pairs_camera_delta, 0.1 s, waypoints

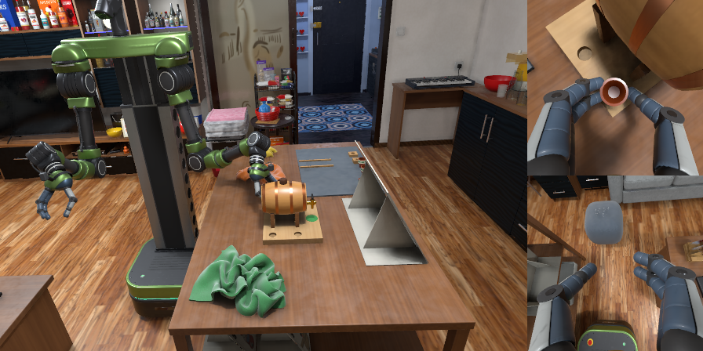R -712 132 1165, 9 95 -28, -100 9 0, 52, tips 0 -35 146, 12 34 147, -12 34 147. L 32 89 1368, 45 89 6, -68 38 -62, 29, tips 0 23 145, 12 -23 146, -12 -23 146. Base. Camera 1552, -6 -89 -44

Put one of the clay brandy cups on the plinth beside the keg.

R: position x=+0 y=+0 z=+0 rotation rx=-0.1 ry=-0.4 rz=+0.0 grip=+1 thumb thumb_x=+0 thumb_y=+0 thumb_z=+0 index index_x=+0 index_y=+0 index_z=+0 middle middle_x=+0 middle_y=+0 middle_z=+0 | L: position x=+0 y=+8 z=+4 grip=-14 thumb thumb_x=+0 thumb_y=-9 thumb_z=-3 index index_x=+0 index_y=+7 index_z=-2 middle middle_x=+0 middle_y=+9 middle_z=-3 | base forward=+0 left=+0 turn_left=+0.0
